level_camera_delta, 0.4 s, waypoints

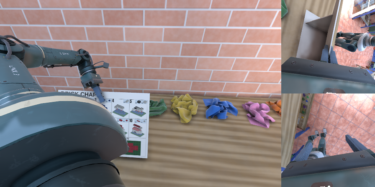R 420 168 -154, 0 100 0, 59 0 -81, 110. L -174 375 498, 44 77 -47, -6 -49 -87, 3. Base. Head 54 34. Camera 641, 0 57 82, 100 0 0

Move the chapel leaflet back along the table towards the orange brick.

R500500500 L494527501499501501498 B500500500
